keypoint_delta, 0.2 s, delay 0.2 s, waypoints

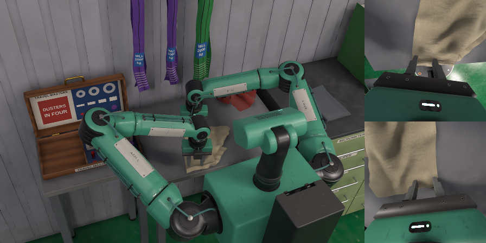R 82 1262 1234, 1 100 -3, -100 1 -3, 40. L 88 1260 1050, -1 100 5, 100 0 8, 40. Base. Camera 1282, 2 70 71, 100 -3 0

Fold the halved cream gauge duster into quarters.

R501510499499501501499501502 L500509500501500499501500500 B500500500
